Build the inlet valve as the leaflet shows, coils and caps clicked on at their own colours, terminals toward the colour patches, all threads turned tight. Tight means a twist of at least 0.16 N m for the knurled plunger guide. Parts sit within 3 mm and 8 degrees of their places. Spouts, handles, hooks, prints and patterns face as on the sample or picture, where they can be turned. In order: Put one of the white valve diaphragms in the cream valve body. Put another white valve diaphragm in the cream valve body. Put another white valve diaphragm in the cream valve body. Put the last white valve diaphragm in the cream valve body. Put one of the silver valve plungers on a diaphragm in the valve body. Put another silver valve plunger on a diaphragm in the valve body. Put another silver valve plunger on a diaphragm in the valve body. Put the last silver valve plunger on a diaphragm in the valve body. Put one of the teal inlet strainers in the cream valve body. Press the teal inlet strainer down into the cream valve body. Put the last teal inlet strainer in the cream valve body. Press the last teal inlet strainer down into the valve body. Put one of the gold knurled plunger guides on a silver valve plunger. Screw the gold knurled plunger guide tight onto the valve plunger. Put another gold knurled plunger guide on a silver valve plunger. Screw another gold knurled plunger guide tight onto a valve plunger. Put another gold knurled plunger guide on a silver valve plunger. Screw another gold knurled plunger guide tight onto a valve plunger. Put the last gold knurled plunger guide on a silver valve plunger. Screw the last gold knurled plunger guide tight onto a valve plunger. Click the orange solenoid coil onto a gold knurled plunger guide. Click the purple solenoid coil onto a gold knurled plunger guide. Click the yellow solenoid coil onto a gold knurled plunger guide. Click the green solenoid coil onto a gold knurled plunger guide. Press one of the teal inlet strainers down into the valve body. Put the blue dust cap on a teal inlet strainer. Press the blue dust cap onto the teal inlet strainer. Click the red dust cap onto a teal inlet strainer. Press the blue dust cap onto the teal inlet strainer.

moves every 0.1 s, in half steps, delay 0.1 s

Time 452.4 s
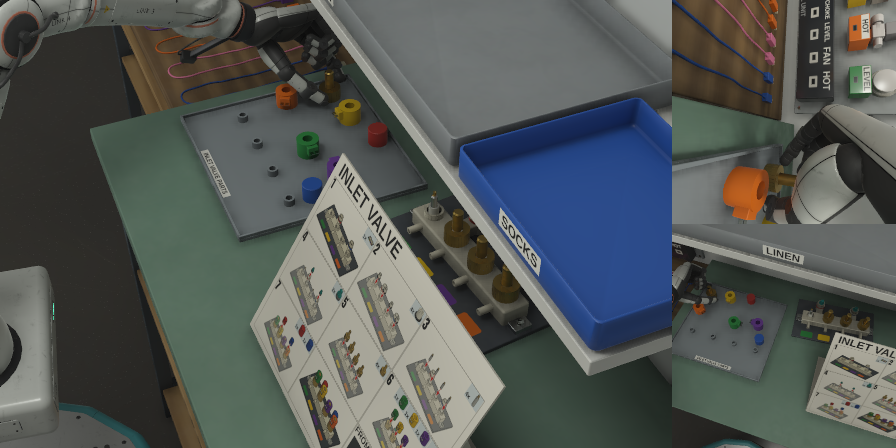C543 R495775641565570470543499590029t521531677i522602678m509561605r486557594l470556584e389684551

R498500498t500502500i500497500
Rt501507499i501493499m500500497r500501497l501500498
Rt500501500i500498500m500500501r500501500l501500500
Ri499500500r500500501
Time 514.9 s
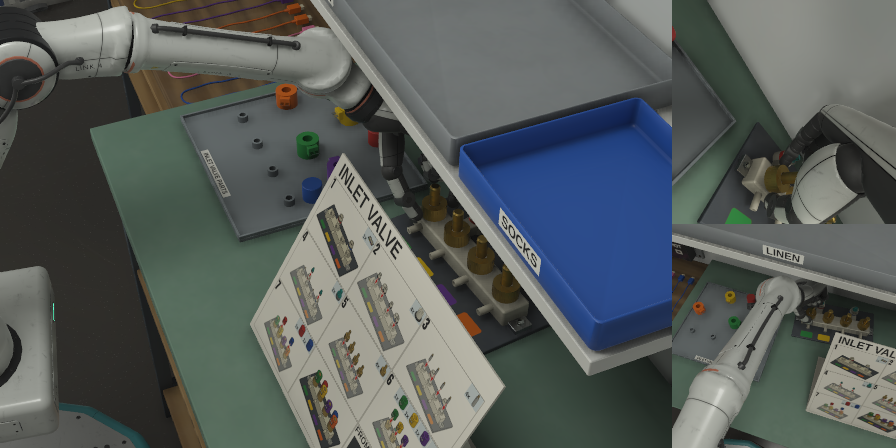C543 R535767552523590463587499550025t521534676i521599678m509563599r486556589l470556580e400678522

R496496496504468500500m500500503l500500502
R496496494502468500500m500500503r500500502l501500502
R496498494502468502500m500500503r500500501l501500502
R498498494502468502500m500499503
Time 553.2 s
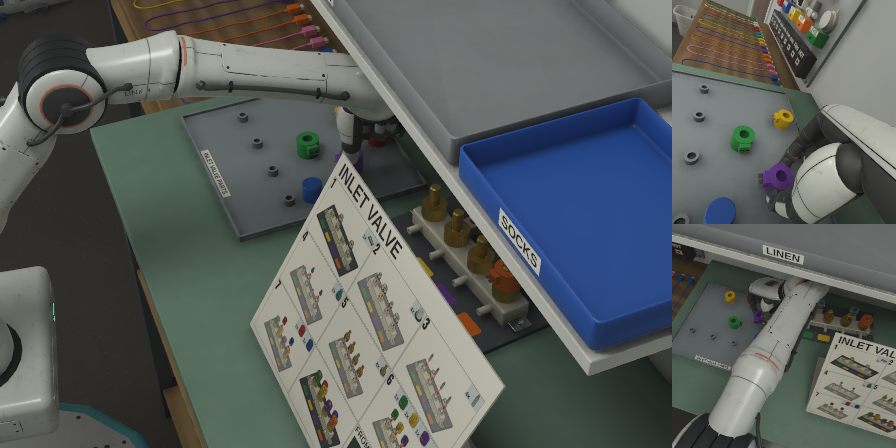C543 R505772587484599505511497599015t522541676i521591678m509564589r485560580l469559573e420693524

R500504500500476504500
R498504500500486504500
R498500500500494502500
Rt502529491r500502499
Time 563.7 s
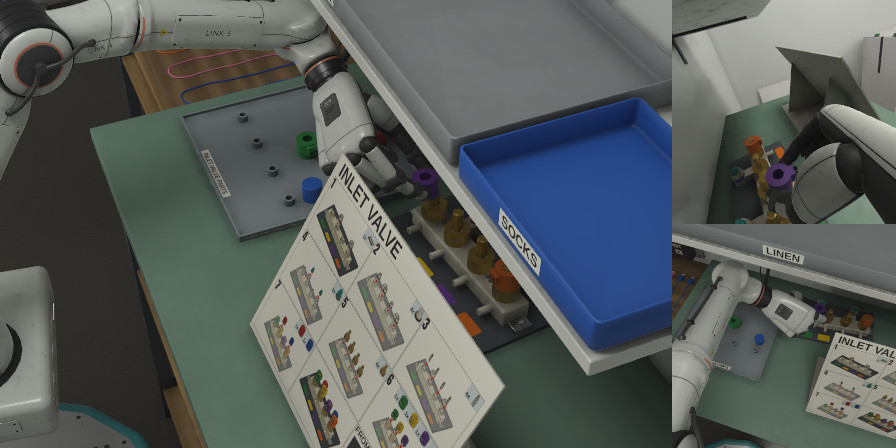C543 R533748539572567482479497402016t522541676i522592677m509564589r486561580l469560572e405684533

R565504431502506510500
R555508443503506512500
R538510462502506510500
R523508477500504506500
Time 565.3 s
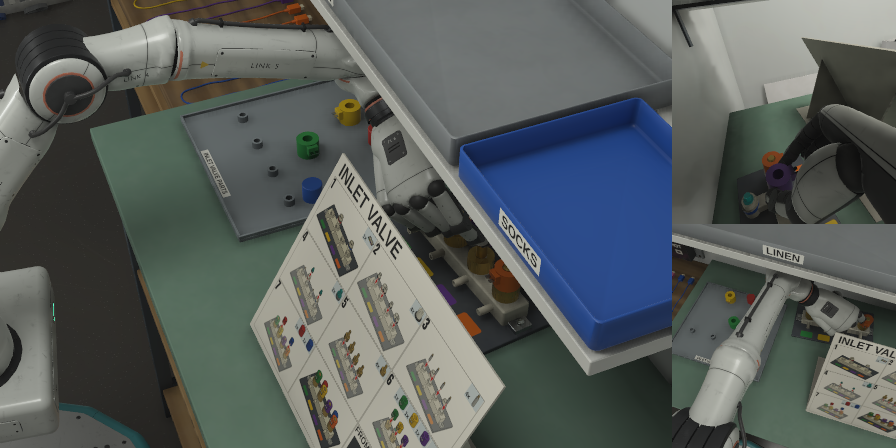C543 R548753523566574486484496401016t522541676i522592677m509564589r486561580l469560572e413689529

R498518500
R498526498
R500528498
R500524498
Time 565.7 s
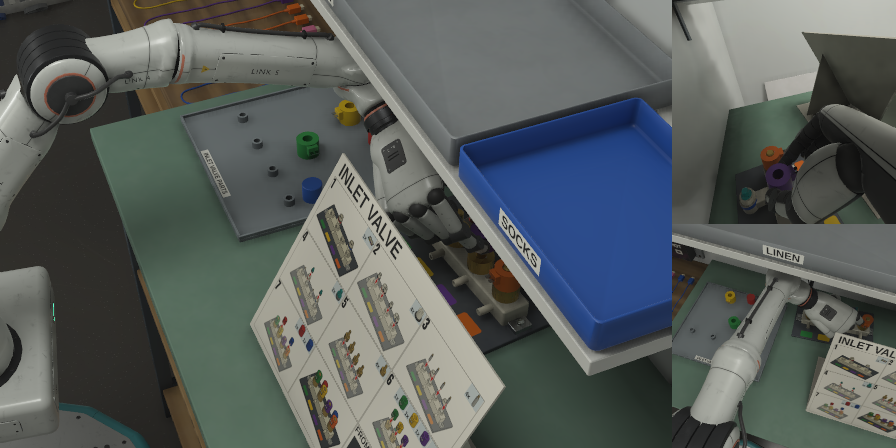C543 R548757524566574486484496401016t522541676i522592677m509564589r486561580l469560572e414690529

R498518498
R498514498
R500512498
R500518498
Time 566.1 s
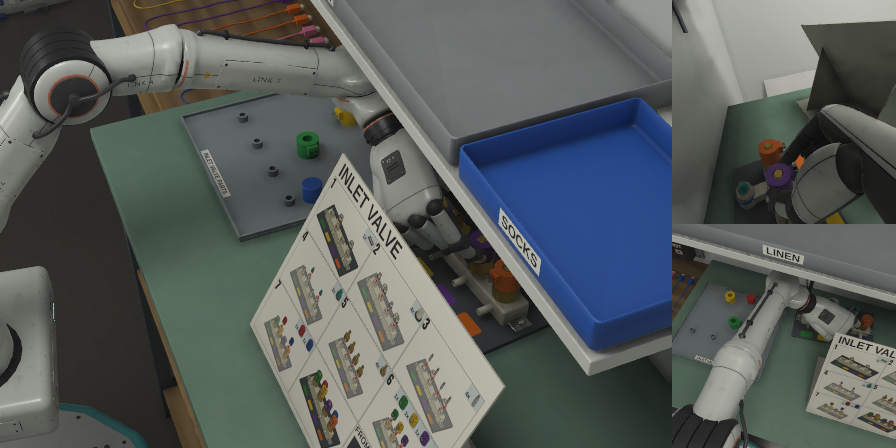C543 R548761524566574486484496401016t523541676i522592677m509564589r486561580l469560572e415690530

R500522498
R500526498
R500530498
R500532496
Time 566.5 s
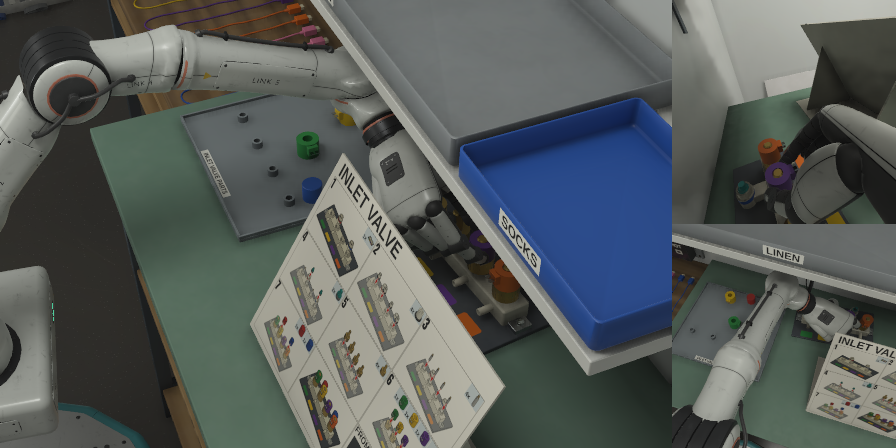C543 R548761524567573486484496401016t524541676i522592677m509564589r486561580l469560572e415690530

R502532496
hold
R502530496
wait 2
R502520496
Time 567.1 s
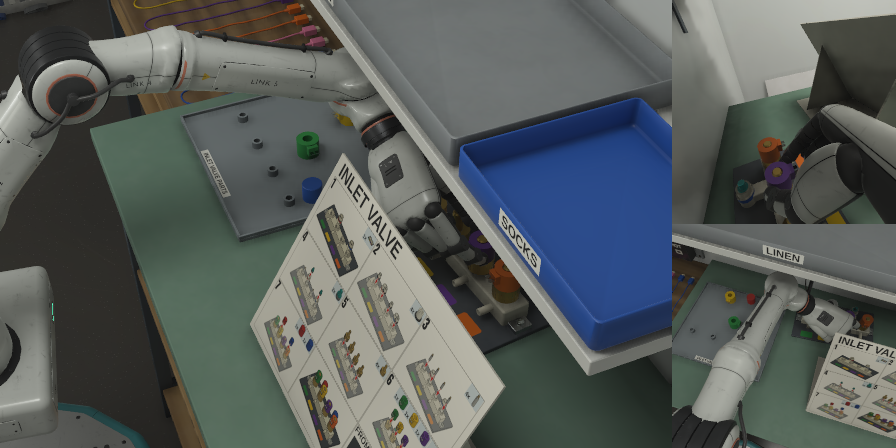C543 R548762524567573487485496401015t525541676i523592677m509564589r486561580l469560572e415690530

R502510496
R502504496
R502498496
R502496496
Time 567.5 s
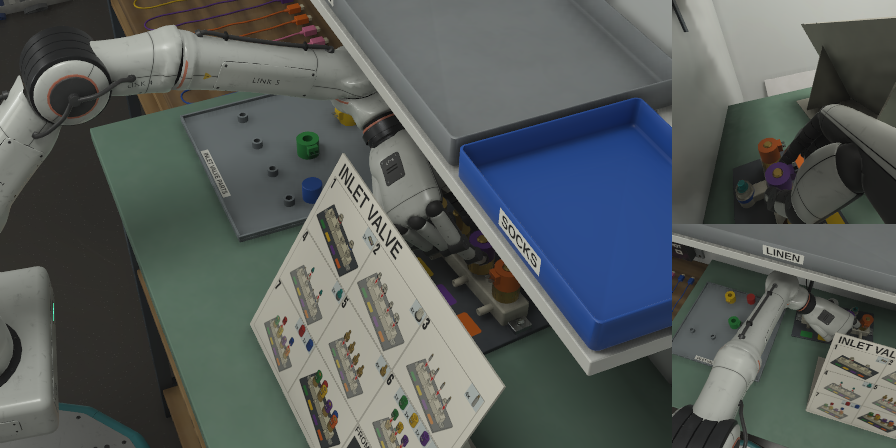C543 R548761524566574486485496401016t524541676i522592677m509564589r486561580l469560572e415690530

R500494496
hold
hold
R500498496t501514497i502487497
R500500496500498500500t501500500i500499500
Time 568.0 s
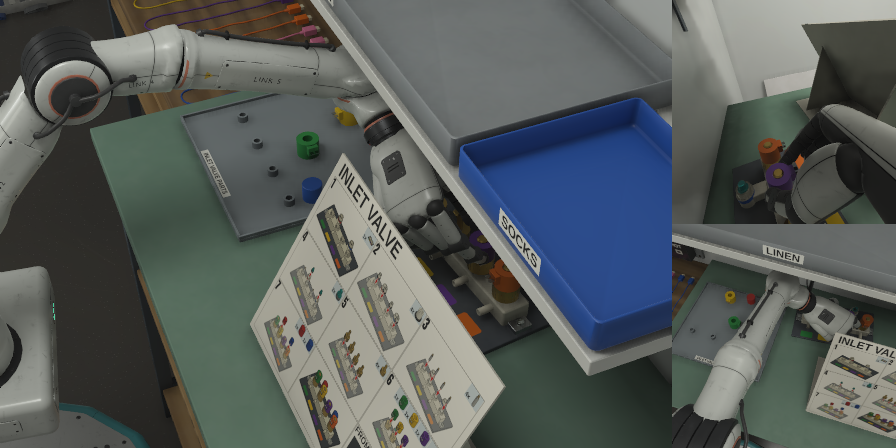C543 R548761524566574486484496401016t523541676i522592677m509564589r486561580l469560572e415690530

Rt500499500i500501500
R500500496500498500500t500499500i500502500
R500500498500496500500t500499500i500502500
R498496498t500498500i500503500
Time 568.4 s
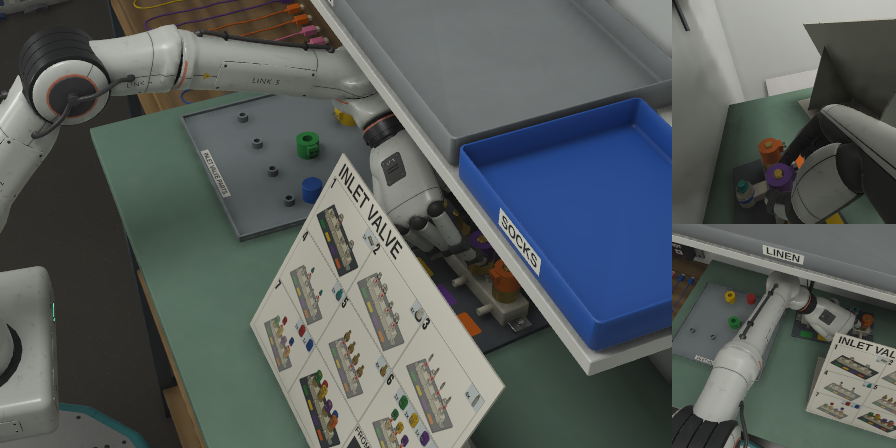C543 R548761523566574488486496401020t523538676i522595677m509564589r486561580l469560572e414690529

R496484502500498500500t499490500i500509500m500498506r500497504l501497503
R492468510500496498500t499485500i500512501m500497510r500498504l500498504
R483460529500490498500t499489500m500498511r500497509l501498508
R476462545500484496500m500500509l500499505
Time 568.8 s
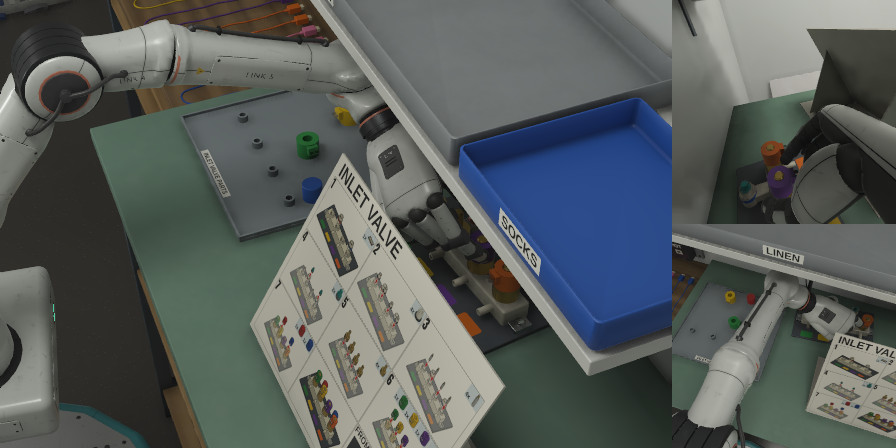C543 R547756527567573491491496401038t522525676i522607678m509561599r486558585l469557578e410687529

R465468568498478496500i500502500r500500505
R458476584498474496500m500500503r500500503l501500502
R452482594498470496500m500500502r500500503l501500502
R451490598498468500500r500500503l501500502
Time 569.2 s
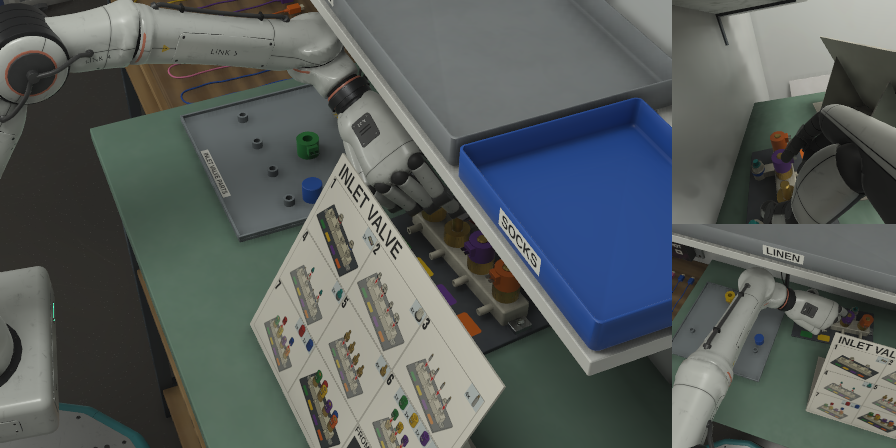C543 R540751542570571501507494400040t522524676i522609678m509562604r486558591l469556581e402682529

R451494598498468506500r500500502l500500502
R453498598496468510500
R452502596493468512500l501499502
R451506598491468514500l501499501
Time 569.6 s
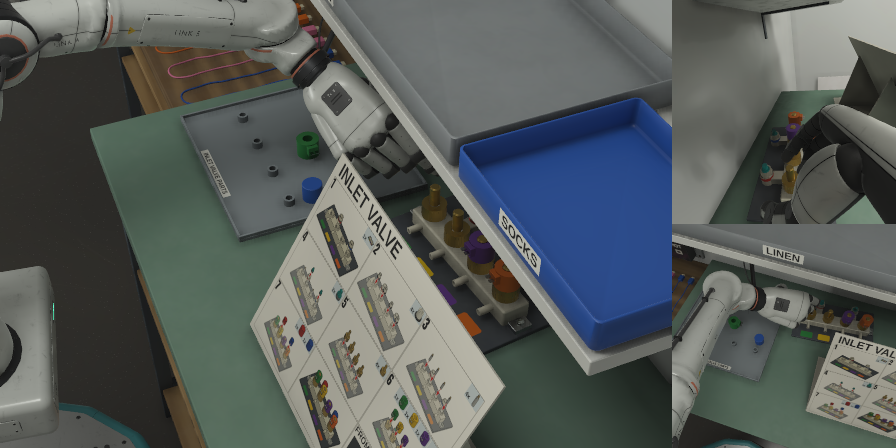C543 R529750565565575514531492405040t522524676i522609678m509562605r486558593l469556584e393677530

R451510596489470517500
R448512595489472517500
R446516593489474515500
R444520595488474511500
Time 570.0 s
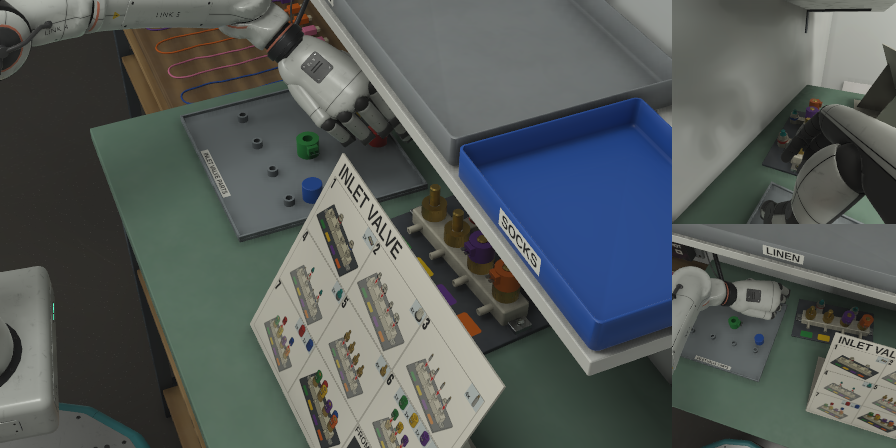C543 R518753587552583520551488415040t522524676i522609678m509562605r486558594l470555585e390677534

R440524595490474508500
R440526591494476504500
R448528581496480502500
R457528568496484502500
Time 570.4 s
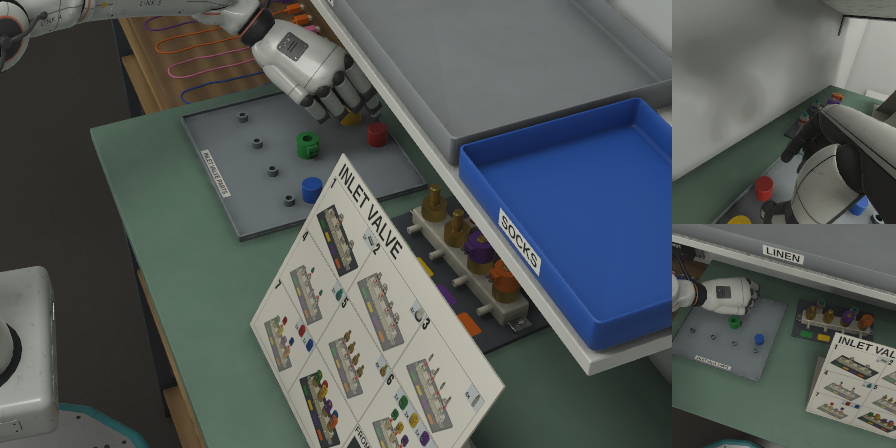C543 R505760608544587522566485427040t522524676i522609678m509562605r486558594l470555585e387678540

R474526547498488502500
R487524531
R497512514502496500500
hold
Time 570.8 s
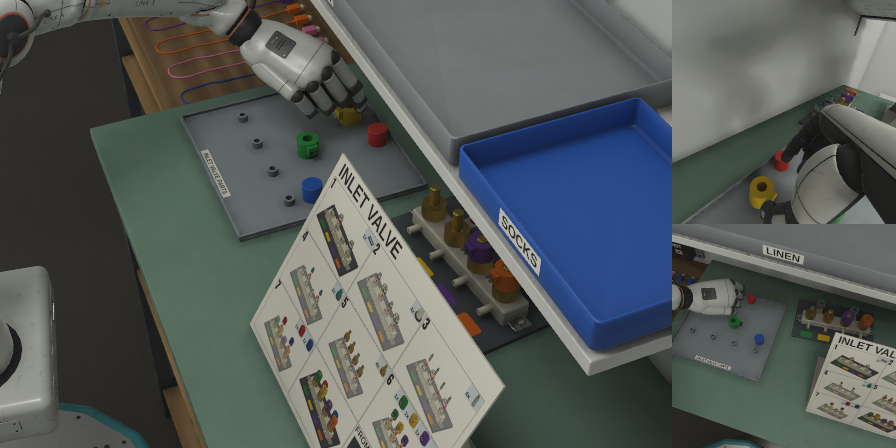C543 R500765619542588523571484432040t522524676i522609678m509562605r486558594l470555585e387681545

hold
hold
R502508500t500503501i500497500
R506516504502498500500t500505501i500494500
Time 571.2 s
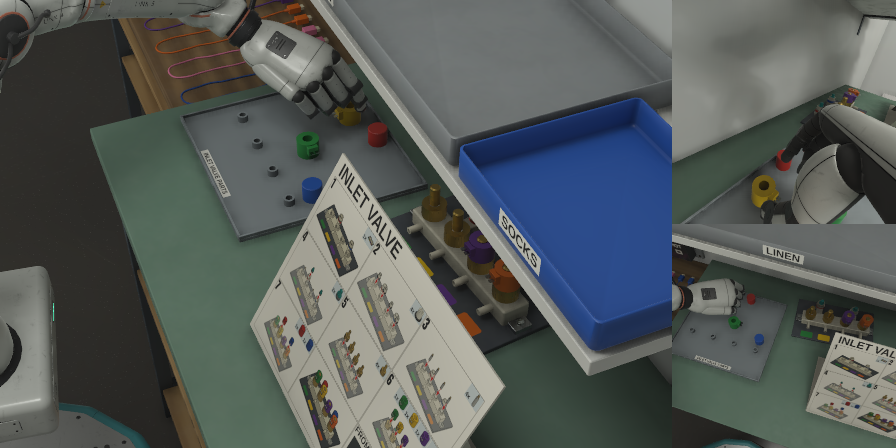C543 R500765619542588524572484432040t522524676i522609678m509562605r486558594l470555585e387681545

R510524510t500506500
R511524512500498500500t500506500i500494500
R508524510t500502499i500498499
R506520508t500509498i501491498m500500498r500500499l500500499
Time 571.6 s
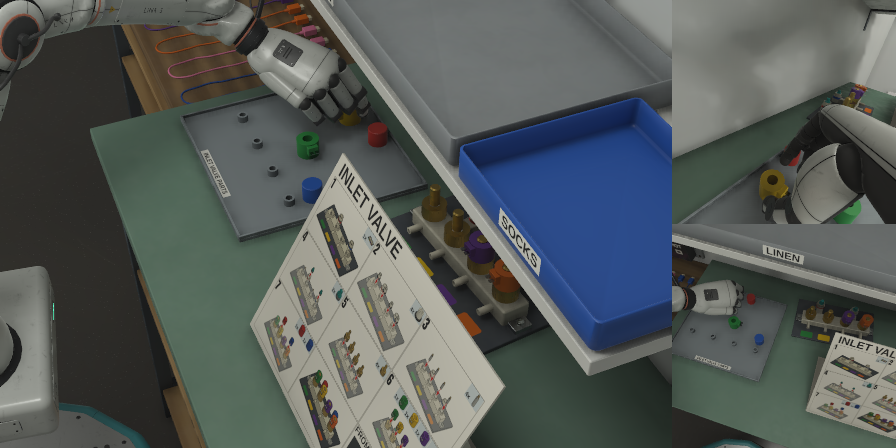C543 R502771621541588524573484433029t522531677i522601678m509562605r486558594l470555585e390683548

R504514506t499502500i499498500m499500500r500499500l501500500
R504508504t500505500i500496500m499500500r500500499l500500499
R502502502t501515497i501485497m500500497r500501496l500501497
Rt500499500i500501500m500500501r500500501l500500501
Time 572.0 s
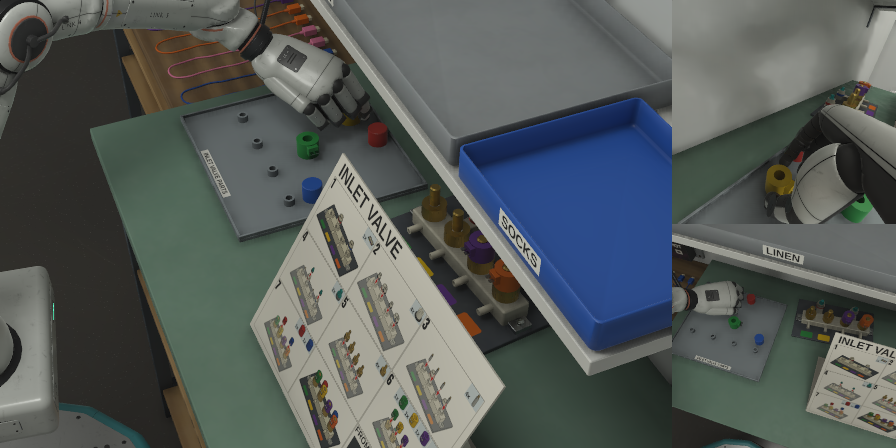C543 R503774623541588524573484433021t522537676i522596677m508562604r486557593l470555584e392685550

Rt499494501i499506501
Rt499493501i499507501
Rt500500501i499500501
Rt500504500i500496500
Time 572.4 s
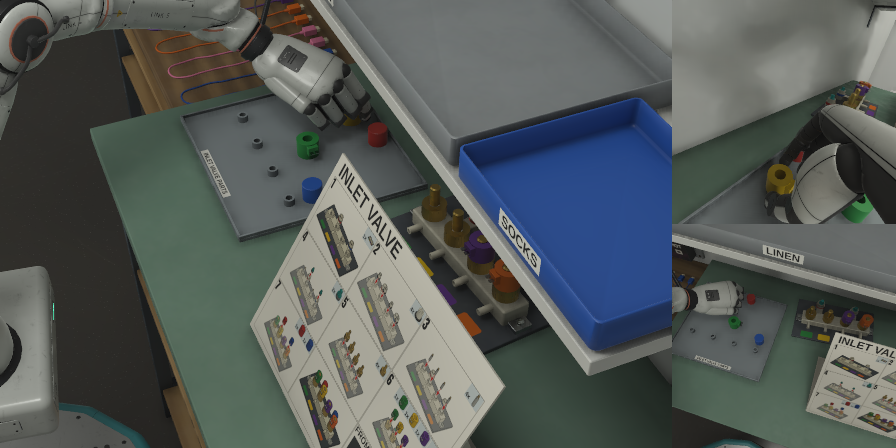C543 R504774623541588525573484433023t521536676i522599678m509562605r486557594l470555585e392685550

R498498498500498500500i500495500
Rt500505500i500494500
R500498496500502500500i500495500
Rt500498500i500498500
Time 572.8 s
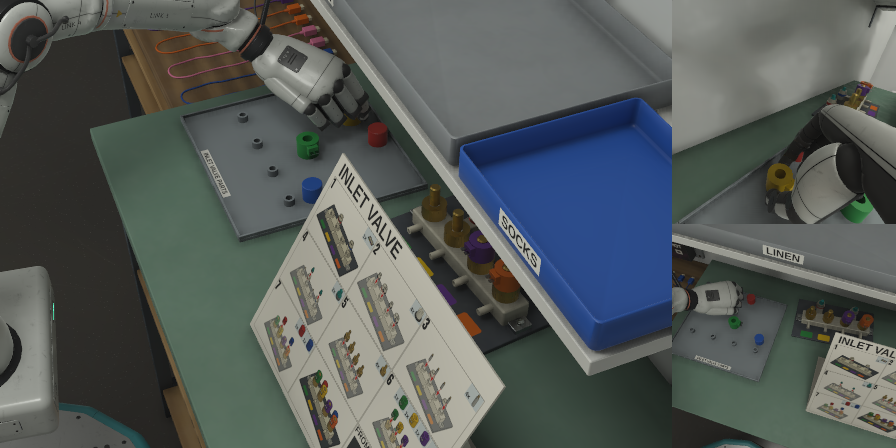C543 R503774623541588525573484434017t522539677i522594679m509562605r486557594l470555585e392685550

R498498498500498500500t500509498i501489497m500500498r500500498l500500498
Rt502521494i503479493m500500495r500500496l501500496
R500498498500502500500t502525493i503476492r500500496l501501496
R500494498t501518495i502484495m500500495r500500496l501501496
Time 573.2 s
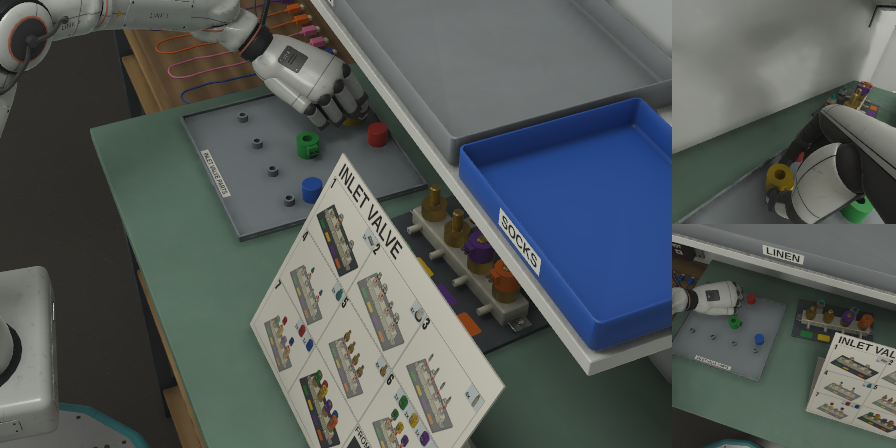C543 R503774623541588525573485434015t522540676i522591678m509562602r486557591l470555582e391685550

R498490498t500512497i501490497m500500496r500500496l501501496
R500478494t501512497m500500496r500500496
R503468486m500500496r500501496l500501497
R510458465t502514497i502487497m500500496r499501496l500501497
